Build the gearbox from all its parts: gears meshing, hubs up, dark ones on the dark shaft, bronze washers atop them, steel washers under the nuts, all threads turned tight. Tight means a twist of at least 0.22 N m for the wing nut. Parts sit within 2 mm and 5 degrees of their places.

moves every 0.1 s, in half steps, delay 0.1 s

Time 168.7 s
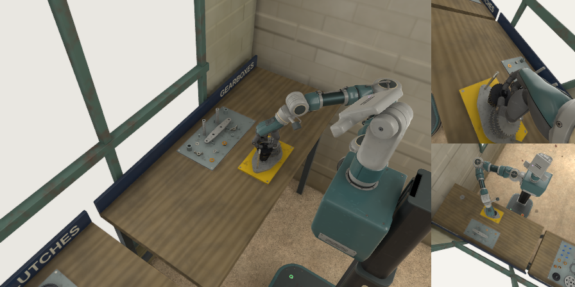C547 R550752475501599486400500497008t519530607i519562608m506545563r490543556l478542551e655697492

hold
hold
R500500496500498500500
hold
hold
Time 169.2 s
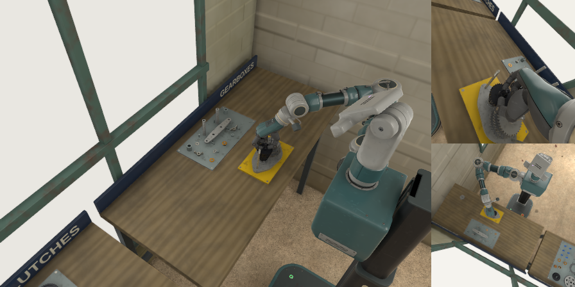C547 R550753475501599486400500496008t519530607i519562608m506545563r490543556l478542551e655697492

hold
Rt501505498i500494498
Rt499500500i500499500
Rt500499500i500501500
Rt500498500i501502500
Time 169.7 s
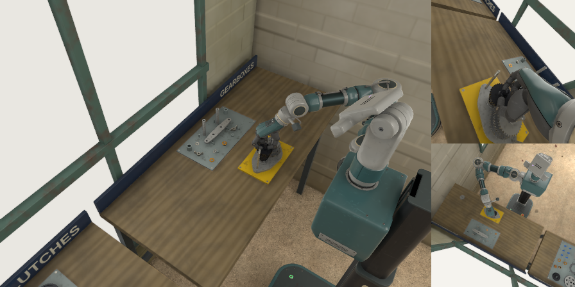C547 R550753475501599485400500496008t519530607i518562609m506545563r490543556l478542551e655697492

Rt500497500i500502500
Rt500497500i500503499
Rt499493501i499509499m500499504r500498504l500499502
Rt499496499i498508499m500498507r500499503l501497503
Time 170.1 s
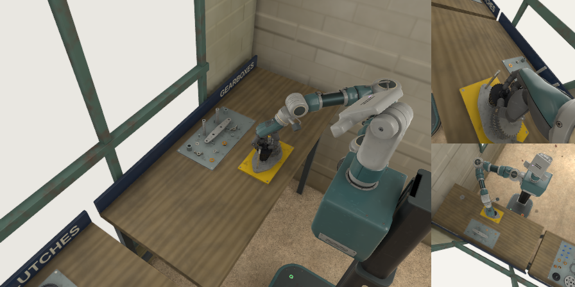C547 R550753475501599485400500496014t518527607i519565608m506545563r490543556l478542551e655697492

Rt498497500i498504500m500499509r500498507l500498505
Rt499499499r500499504
R502492498m500501504r500500504l500500502
R502476498m500500503r500500502l501500502
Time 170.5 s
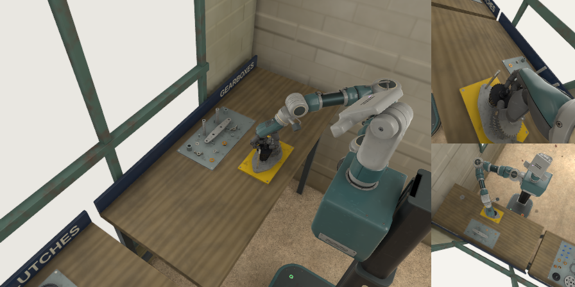C547 R550753475501599485400500496019t517523607i517571608m506543571r490541562l478539556e655697492

R504456501500502500500m500500502r500500502
R507442509500504500500r500500502
R522442530500506500500r500500502l500500502
R543456557500508500500t500501500r500499501
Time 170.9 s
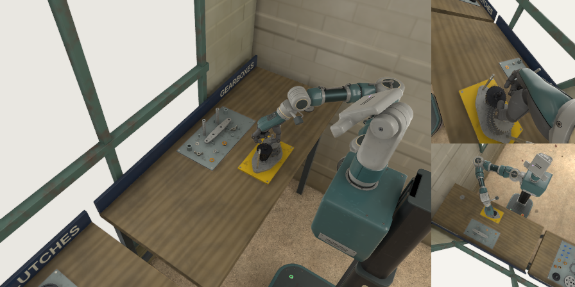C547 R551744476501599486400500498020t517523606i517571608m506543574r490541565l479539558e656696491

R560472579500512500500r500499501
R566486591500512500500e558478463
R566496593500512500500e548484466
R566502593500512500500e542490469
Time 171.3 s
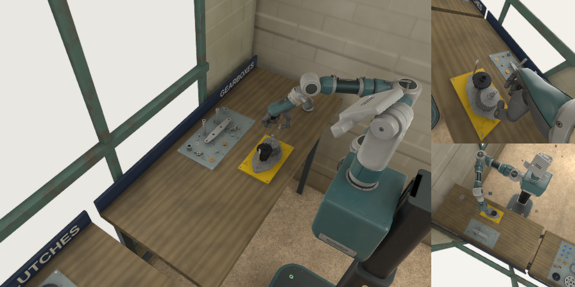C547 R563740492499599485400500505019t517523606i517571608m506543574r490540566l479539560e666691485

R568506592502514500500
R568510590502514500500
R568512590500512500500
R568514590500512498500
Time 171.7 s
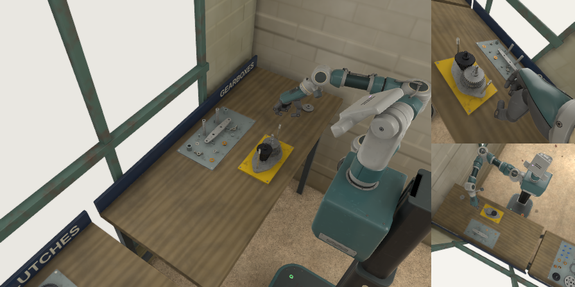C547 R576741511498599486401500514019t517523606i517571608m506543574r490540566l479539560e673689479

R566518591500514498500
R566522591502514500500
R565524589502512500500
R565526589502512500500
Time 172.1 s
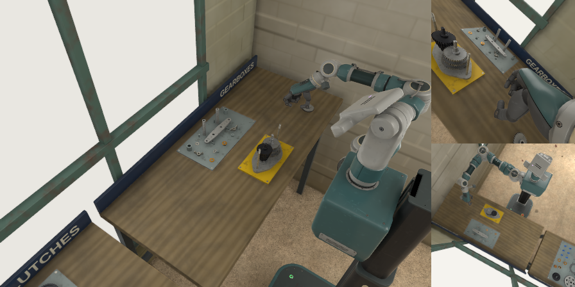C547 R589745530496599486403500523019t517523606i517571608m506543574r490540566l479539560e674688478

R563530587500512500500
R563534587500514500500
R563542585502514498500
R560548581502512498500
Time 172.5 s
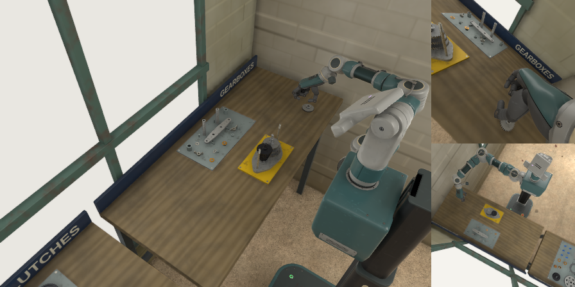C547 R602752548495599485405500532019t517523606i517571608m506543574r490540566l479539560e671689481

R553556570502512500500
R541562555502512500500
R527558535
R512544517502504500500
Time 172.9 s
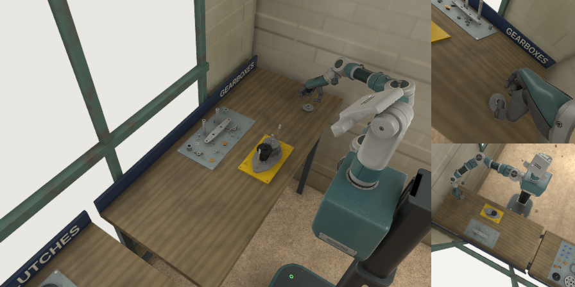C547 R612764562494599486408500539019t517523606i517571608m506543574r490540566l479539560e664693486

R504524503
hold
R501500496
R500498496500502498500
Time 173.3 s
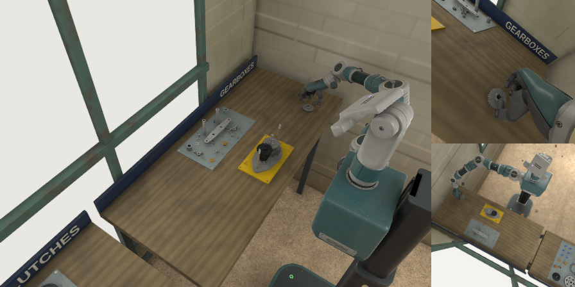C547 R613768563494599487408500540019t517523606i517571608m506543574r490540566l479539560e661695488

hold
R500496496500500500500
hold
hold
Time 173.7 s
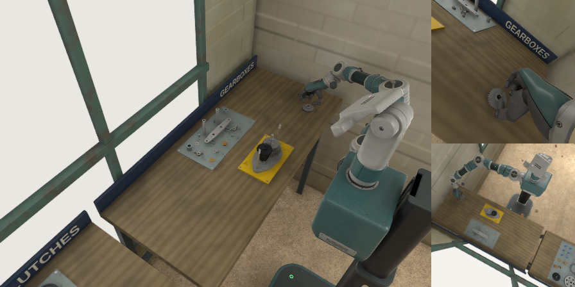C547 R613769563495599487409501541019t517523606i517571608m506543574r490540566l479539560e662695488

R500498496
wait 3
R500512496
R500528496
R501534496
R502526498
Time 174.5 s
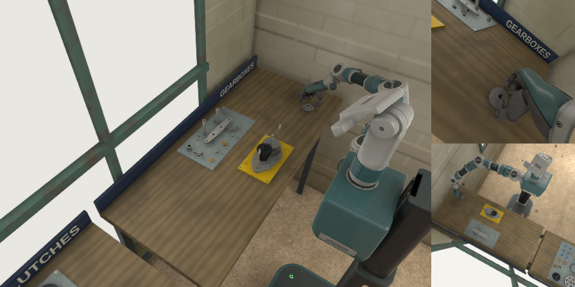C547 R613771563494599487408500540019t517523606i517571608m506543574r490540566l479539560e661695489

R500512496
R500504496
hold
hold
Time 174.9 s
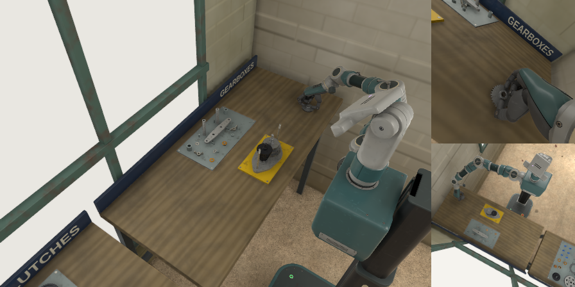C547 R613775563494599487409500540019t517523606i517571608m506543574r490540566l479539560e659696489

hold
Rt500504500i500495500
hold
Ri501495500
Rt501502500i501495500
Ri501495500
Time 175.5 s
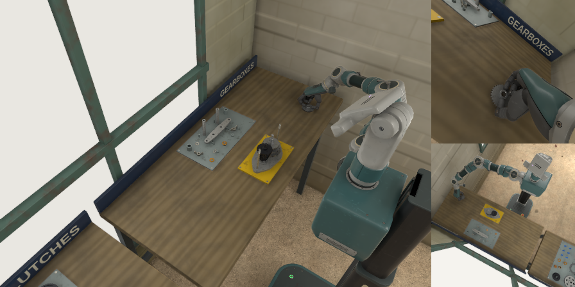C547 R613775563494599487409500540013t517527606i517566608m506543574r490540566l479539560e659696489

Rt500502500i500495500
Rt500503500i500495500
Rt499500500i500498499
Rt500504498i501495497m500500498r500500498l500500498
Rt501508496i502492495m500500497r500500497l501500497
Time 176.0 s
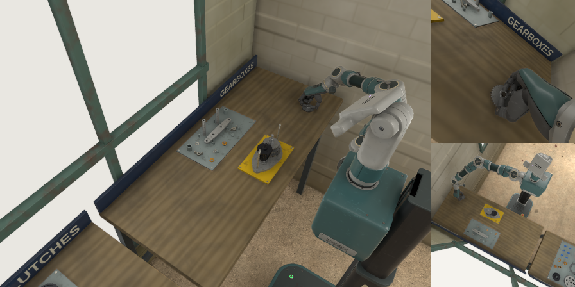C547 R613775563494599487409500540009t517528607i518562609m506543574r490540566l479539560e659696489

Rt501509496i502491495m500500497
Rt501509496i502489495m500500497r500500497l501501497
Rt500506497i501492496m500500497r500500497
Rt500504499i501494498m500500497l500500498
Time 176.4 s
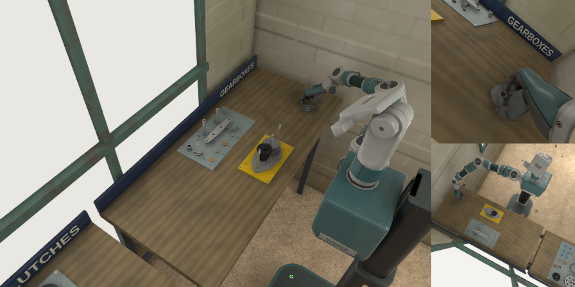C547 R613775563494599487409500540007t518530606i518562608m506543571r490540563l479539556e659696489

Rt499503498m500500497r500500497l500500498
Rm500500497l500500498
R500496496m500500497r500501497l500501498
R500494496
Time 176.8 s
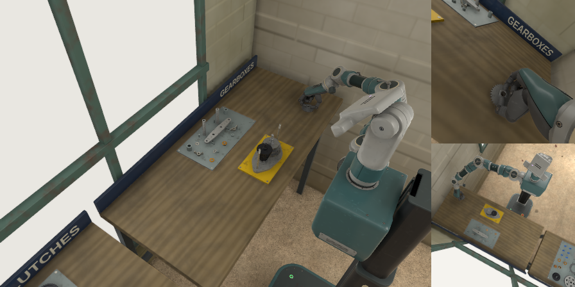C547 R613775563494599487409500540007t518530607i518562609m506543567r490540559l479540554e659696489

R500486496m500501498l500501498
R499478494m500501498r499501499
R494466487500498500500
R485456474500496500500
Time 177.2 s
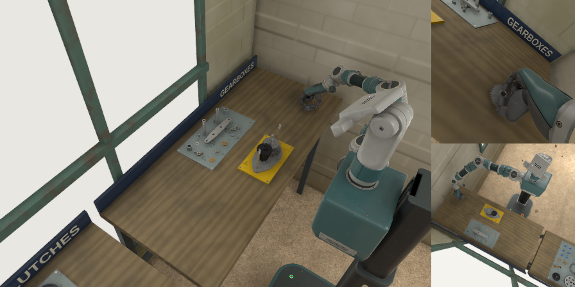C547 R613773563495599487409500540008t518531606i518562609m506544564r490541557l478541552e660696489

R468444454500492500500t500503498i501493496m500501499r500501499l500501500
R453438433500488500500t500504498i501492496
R444436420500486500500t500505497i501491495r500501499e539484473
R441440417500486500500t500507497i502490495e531490476
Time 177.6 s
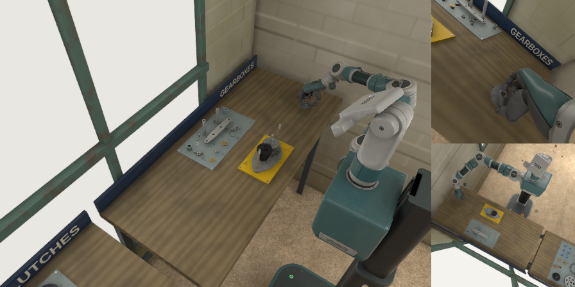C547 R607764555495599487407501536008t518531606i518562609m506545563r490542556l478542551e667692485

R439444415500486502500t500508496i502489494
R439446415498486500500t500509496i502488494
R441448413498486500500
R439450413498486500500
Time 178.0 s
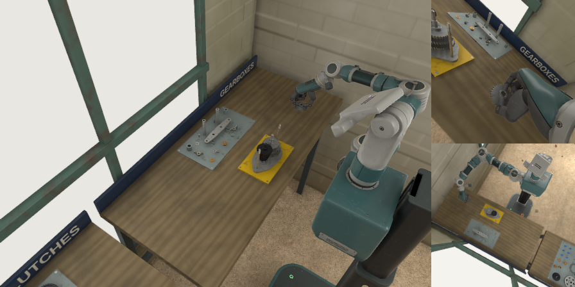C547 R597754541496599487404500528008t518531607i518562609m506545563r490543556l478542551e673689480

R439454413500486502500i502488493
R437454413500486502500
R437456411500484500500
R436460409498484500500
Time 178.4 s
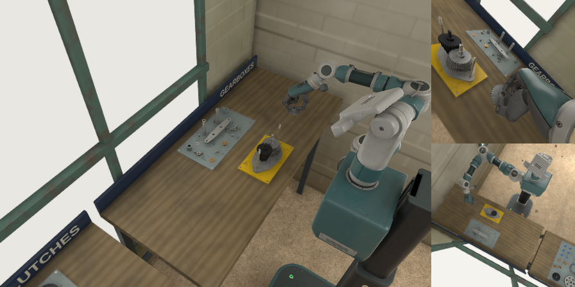C547 R585744524497599486402500518008t518531607i518562609m506545563r490543556l478542551e674688478

R436464409498486500500
R436468409500486500500
R434476407500486500500
R436486407500486500500
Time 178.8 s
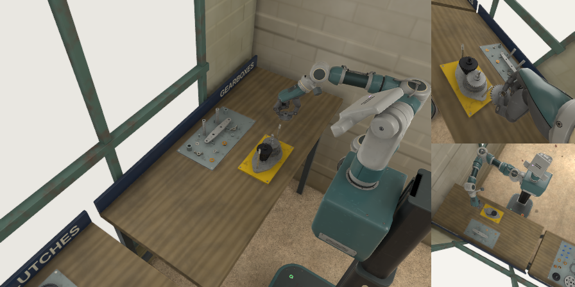C547 R571736504499599486400500507008t518531607i518562609m506545563r490543556l478542551e671689481

R444508420498488500500
R456524437498490502500
R475532463498492502500
R492528481
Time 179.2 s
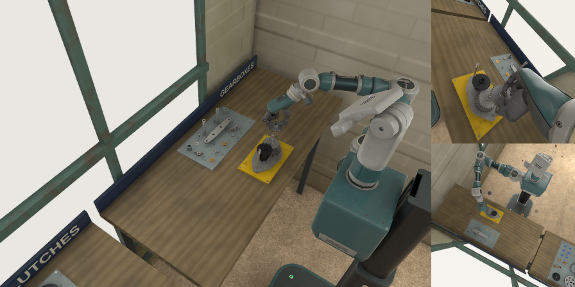C547 R560736490501599486400501499008t518531607i518562609m506545563r490543556l478542551e664691487

R501516494
hold
hold
R500498498
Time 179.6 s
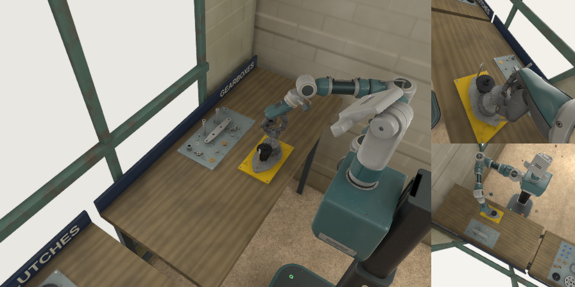C547 R558741487500599485400500496008t518531607i518562609m506545563r490543556l478542551e663692487

hold
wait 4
R500502496502510500500
R500508496502520500500
R501520496500516500500
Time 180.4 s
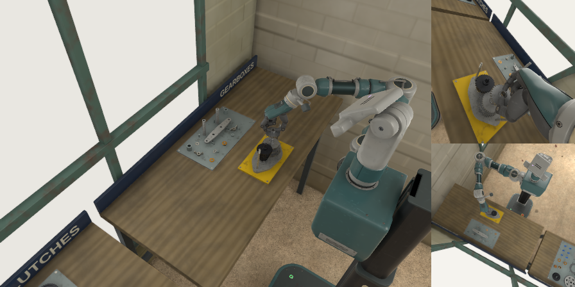C547 R558741487500599486400500500008t518531607i518562609m506545563r490543556l478542551e663692487

R500528498
R500532498
R500530498
R500528496
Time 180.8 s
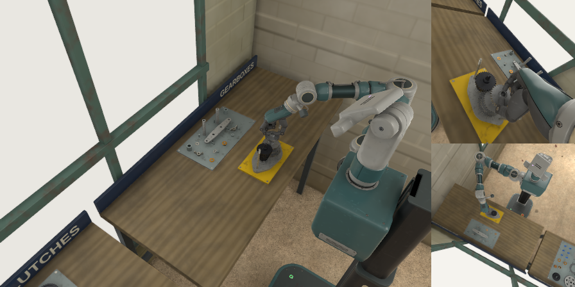C547 R558746487499599485400500505008t518531607i518562609m506545563r490543556l478542551e664692487

R500524496
R500520496
R500516498
hold
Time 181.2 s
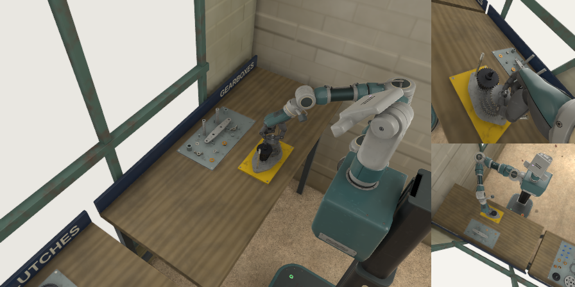C547 R558752487499599485400500505008t518531607i518562609m506545563r490543556l478542551e663692487

hold
hold
R500502498t499505498i501494497
Rt499500500i500499500
Rt500499500i500501500
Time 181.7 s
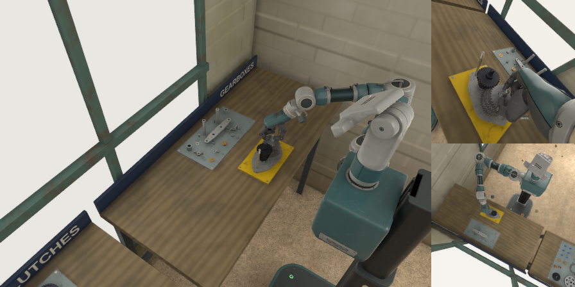C547 R558753487499599485400500505008t518530607i518561608m506545563r490543556l478542551e663692487

R500500498t500498500i500502500
Rt500497500i500502500
Rt500497500i500503500
Rt499494500i499506500m500499504r500499502l501498502
Rt499495499i499506499m500498507r500498506l500499502
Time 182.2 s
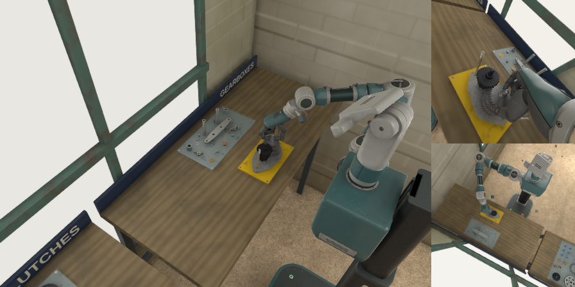C547 R558753487499599485400500505014t518527607i518565608m506545563r490543556l478542551e663692487

Rt498496499i499505499m500498508l501498506
Rt499500499i500501499m500499507l500500504
R500492496t500502500r500500502l500499502
R500478496i500499500m500501503r500500502l500500502
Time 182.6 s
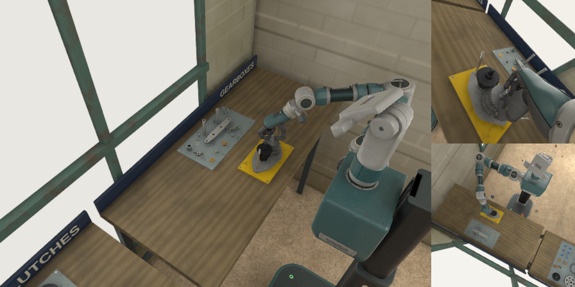C547 R558753487499599485400500505019t516522606i517570607m506543572r490541562l478540556e663692487

R498462498t500502500r500500502
R492450501500502500500r500500502
R469452508502504500500t500501500r500500502l500500501
R438466520502506500500
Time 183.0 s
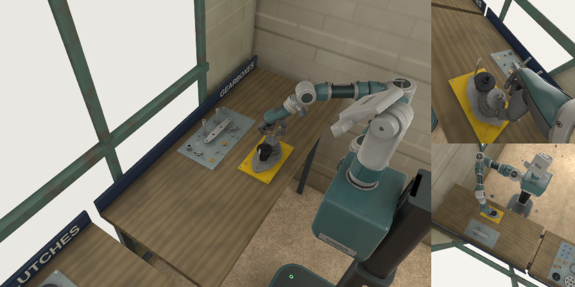C547 R557746488499599485400500506017t517525606i517569607m506544574r490541564l478540558e663692487

R413480531502506502500l501500501
R400490539502506502500e411528543
R398496539502508502500
R396496537502508502500l500499501
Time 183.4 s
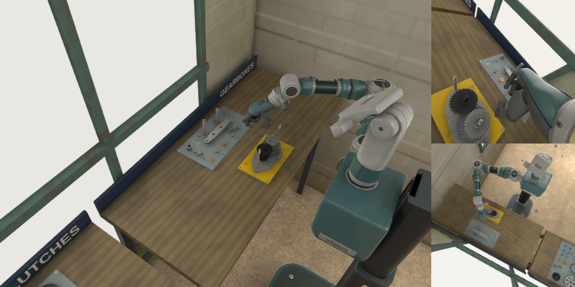C547 R540742495498599487401499510016t517525606i517569607m506544574r490541566l479540559e649698494

R398502537502508502500
R398504539502508504500
R398506539502508504500
R398506539504508503500
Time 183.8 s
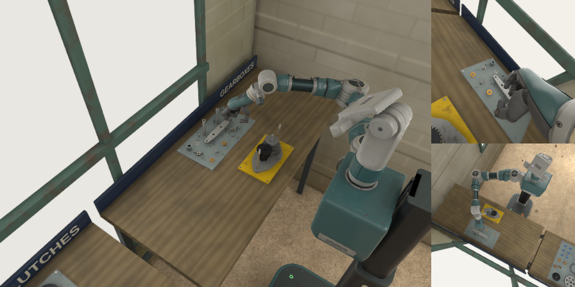C547 R519743503496599487401498516016t517525606i517569607m506544574r490541566l479539560e629702500

R398510537504508503500e401510500
R398514537504510503500e401506494
R406520536
R417524532502508504500
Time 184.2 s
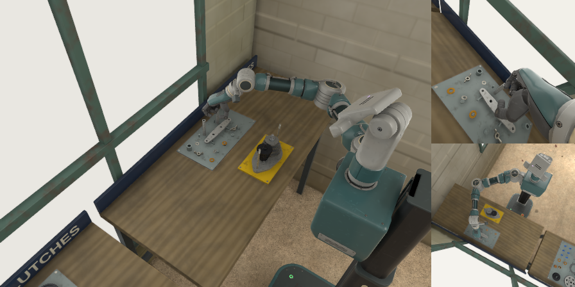C547 R498745511494599489402496521016t517525606i517569607m506544574r490541566l479539560e609704500

R442528523
R469528512502504502500
R490520503
R500510498
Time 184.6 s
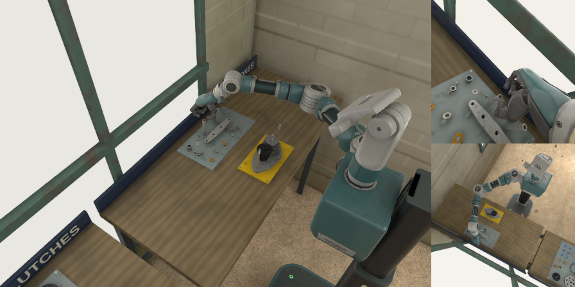C547 R487750515493599490403496524016t517525606i517569607m506544574r490541566l479539560e596707498

hold
hold
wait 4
R502512498
R502526498
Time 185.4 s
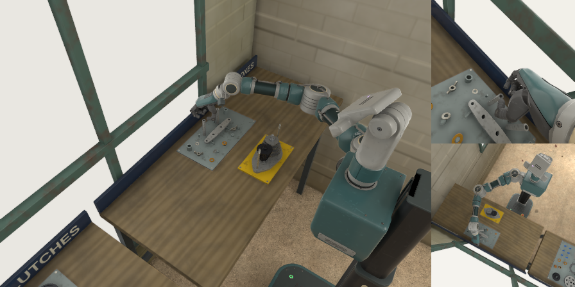C547 R487751516493599491403495524016t517525606i517569607m506544574r490541566l479539560e595707497

R502534498
R500528498
hold
R501504496
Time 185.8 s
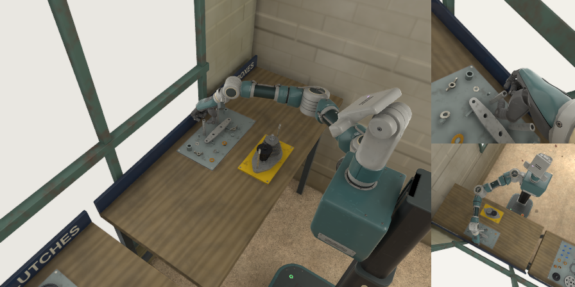C547 R488757516493599490403495524016t517525606i517569607m506544574r490541566l479539560e595710497

hold
hold
hold
Rt501505500i501495500
hold
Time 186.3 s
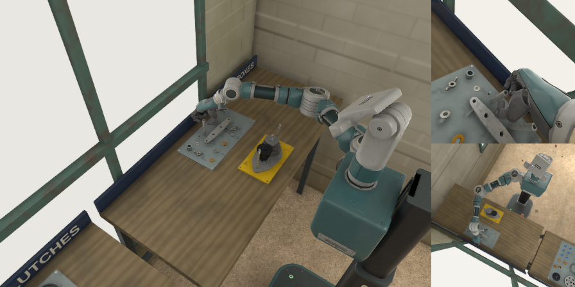C547 R488758516493599491403495524016t517525606i517569607m506544574r490541566l479539560e596710497

Ri501495500
Ri500495500
Ri500495500
Rt500501500i500495500
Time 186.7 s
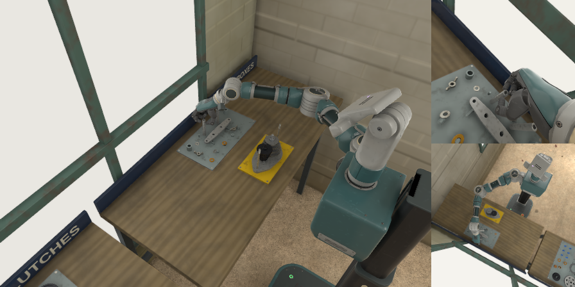C547 R488758516493599491403495524009t518530606i518563608m506544574r490541566l479539560e596710497

Rt500503500i501495500
Rt500504500i501495500
Rt500500499i500499500
Rt500502498i500498498m500500499r500500499l500501499
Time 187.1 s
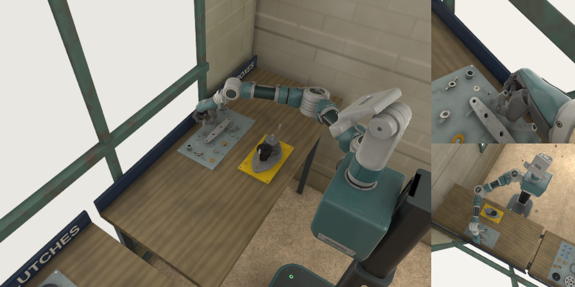C547 R488758516493599491403495524004t518532607i519558608m506544574r490541566l479539560e596710497

Rt500504498i500496497m500500497r500500497l501500497
hold
Rt500504499i501495498m500500497r500500497l501501497
Rt500502499i501496498m500500497r500500497l501500497
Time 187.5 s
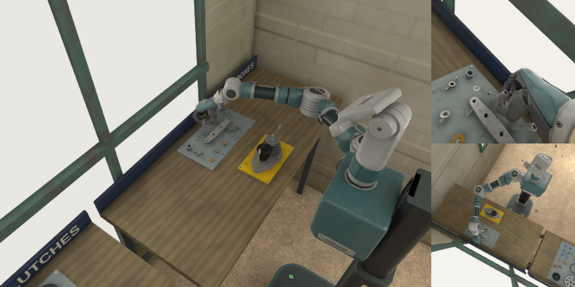C547 R488758516493599491403495524004t518533606i518558608m507544572r490540563l479539558e596710497

Rt500501500i501497499m500500497
Rm500500497r500501498l500501498
Rt500501499
R500496498l500501500
